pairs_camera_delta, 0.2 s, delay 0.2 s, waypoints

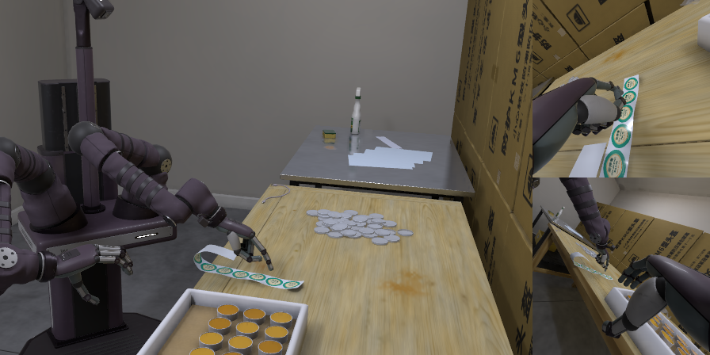R -359 243 1329, 50 66 57, 65 -71 25, 80, tips 15 -5 140, 21 89 141, 4 90 141, -12 90 136, -28 93 121. L -63 253 1615, 12 98 17, -99 13 -8, 0, tips 34 -89 105, 29 -117 141, 5 -31 67, -8 -30 61, -21 -30 56. Camera 727, 4 -96 -28

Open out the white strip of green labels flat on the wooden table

R: position x=+3 y=+0 z=+5 rotation rx=-0.1 ry=+0.4 rz=-0.7 grip=+1 thumb thumb_x=+0 thumb_y=+0 thumb_z=+0 index index_x=+0 index_y=+0 index_z=+0 middle middle_x=+0 middle_y=+1 middle_z=+0 ring ring_x=+0 ring_y=+0 ring_z=+0 little little_x=+0 little_y=+0 little_z=+0 | L: position x=+8 y=-3 z=+27 rotation rx=+1.2 ry=+19.9 rz=+4.5 thumb thumb_x=+1 thumb_y=+0 thumb_z=+1 index index_x=+0 index_y=+0 index_z=+0 middle middle_x=+0 middle_y=+0 middle_z=+1 little little_x=+0 little_y=+0 little_z=+1
